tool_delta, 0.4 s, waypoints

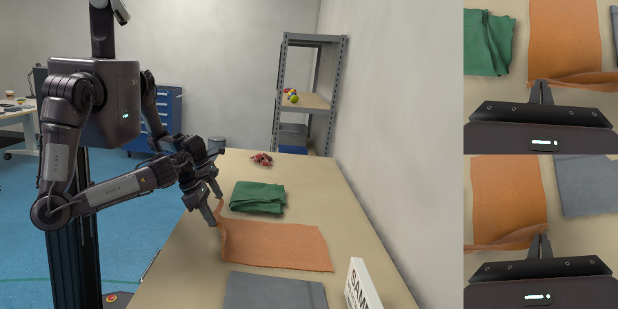R -32 495 886, 51 86 -7, -14 0 -99, 4. L -17 494 1091, 51 86 -7, -14 0 -99, 2. Base. Camera 1417, 2 29 96, 100 -6 0

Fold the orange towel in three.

R539500509499497500496 L540500508500496500502 B500500500
